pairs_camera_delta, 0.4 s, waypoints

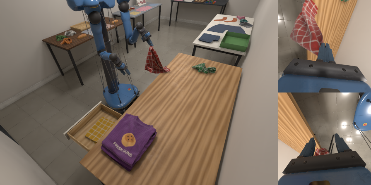R -128 -194 1451, 50 60 62, -72 -10 68, 65. L 130 -488 1465, 58 78 23, 59 -21 -77, 3. Base. Camera 1798, -4 -73 -68

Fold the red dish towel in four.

R: position x=+1 y=+0 z=+0 rotation rx=+0.0 ry=-0.1 rz=+0.1 | L: position x=+1 y=+0 z=+1 rotation rx=+0.0 ry=+0.0 rz=+0.0 grip=-2 | base forward=-26 left=-46 turn_left=+0.0
